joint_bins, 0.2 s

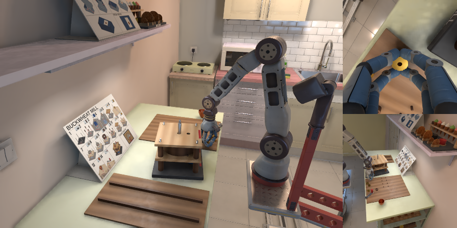R joints 19 8 138 0 34 -62, 631 -113 31, 0 0 -100, 74 67 0, 0, tips 19 -7 145, 18 7 145, -18 7 145, -18 -6 145. Torso joints 338. Base. Camera 552 1035 746, 22 -88 -43, -97 -25 1

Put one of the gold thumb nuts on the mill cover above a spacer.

128 117 122 128 145 126 1 128 128 128 128 127 128 128 128 128 128 128 128 128 128 128 128
